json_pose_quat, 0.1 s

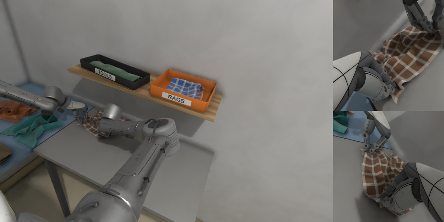R 688 163 37, 1 2 -100, 71 70 2, 0, tips 17 44 134, 25 55 136, 6 56 137, -11 51 132. L 704 351 17, 3 -4 -100, -89 45 -4, 0, tips 18 -47 134, 23 -55 136, 7 -48 134, -12 -51 132. Base. Camera 62 -352 752, 78 25 -57, 38 -91 13
{"right": {"position": [0.688, 0.163, 0.037], "rotation": [0.003, 0.388, 0.922, 0.011], "gripper": 0.000, "thumb": [0.017, 0.044, 0.134], "index": [0.025, 0.055, 0.136], "middle": [0.006, 0.056, 0.137], "ring": [-0.011, 0.051, 0.132]}, "left": {"position": [0.704, 0.351, 0.017], "rotation": [0.001, -0.523, 0.852, -0.022], "gripper": 0.000, "thumb": [0.018, -0.047, 0.134], "index": [0.023, -0.055, 0.136], "middle": [0.007, -0.048, 0.134], "ring": [-0.012, -0.051, 0.132]}, "base": [0.000, 0.000, 0.000]}

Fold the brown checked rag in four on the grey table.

{"right": {"thumb": [0.020, 0.066, 0.125], "index": [0.022, 0.042, 0.130], "middle": [0.006, 0.047, 0.132]}, "left": {"position": [0.704, 0.351, 0.024], "rotation": [0.002, -0.523, 0.852, -0.022], "thumb": [0.019, -0.066, 0.125], "index": [0.021, -0.041, 0.131], "middle": [0.006, -0.045, 0.132]}}
